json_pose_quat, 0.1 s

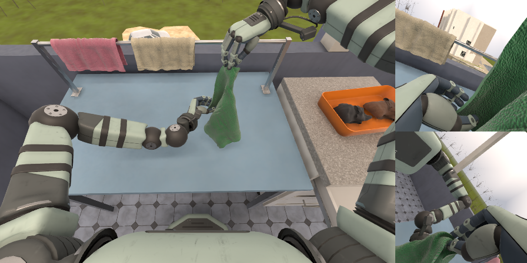R 495 -85 1213, -13 33 -93, -43 83 36, 2, tips 13 29 105, 18 43 106, 2 43 108, -10 39 103. L 540 -56 1011, 38 -89 -27, -92 -40 0, 25, tips 13 -20 105, 18 -57 105, 4 -58 105, -11 -58 102. Base. Head 0 57. Camera 125 -1 1475, 54 0 -84, 0 -100 0
{"right": {"position": [0.495, -0.085, 1.213], "rotation": [0.026, 0.228, -0.956, -0.181], "gripper": 0.002, "thumb": [0.013, 0.029, 0.105], "index": [0.018, 0.043, 0.106], "middle": [0.002, 0.043, 0.108], "ring": [-0.010, 0.039, 0.103]}, "left": {"position": [0.540, -0.056, 1.011], "rotation": [0.333, 0.665, -0.437, 0.506], "gripper": 0.025, "thumb": [0.013, -0.020, 0.105], "index": [0.018, -0.057, 0.105], "middle": [0.004, -0.058, 0.105], "ring": [-0.011, -0.058, 0.102]}, "base": [0.000, 0.000, 0.000], "head": [0.000, 1.000]}

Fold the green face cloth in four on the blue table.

{"right": {"position": [0.495, -0.084, 1.213], "gripper": 0.000, "thumb": [0.018, 0.068, 0.082], "index": [0.014, 0.017, 0.091], "middle": [0.004, 0.028, 0.098], "ring": [-0.010, 0.038, 0.102]}, "left": {"position": [0.539, -0.057, 1.012], "gripper": 0.016, "thumb": [0.013, -0.025, 0.105], "index": [0.018, -0.052, 0.105], "middle": [0.004, -0.053, 0.105], "ring": [-0.011, -0.053, 0.102]}}
